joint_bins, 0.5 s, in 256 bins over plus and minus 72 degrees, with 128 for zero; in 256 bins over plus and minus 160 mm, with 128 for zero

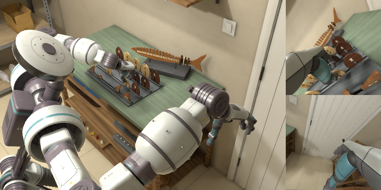R joints 33 109 20 98 105 -74 15, 616 -560 516, 0 0 -100, 100 0 0, 119, tips 21 -14 152, 30 130 154, 6 130 155. L joints 91 77 -75 132 35 -85 70, 604 401 90, -1 25 -97, -96 -28 -6, 21, tips 21 -37 154, 30 -79 155, 5 -76 155. Torso joints 421. Base. Camera 57 -1144 1360, 29 70 -65, 91 -41 -3

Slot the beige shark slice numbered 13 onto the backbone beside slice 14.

128 128 128 128 128 128 128 255 128 128 128 128 128 128 128 128 128 127 128 128 128 127 129 129 3 128 121 128 128 137 128 128 134 128 128 128 128 128
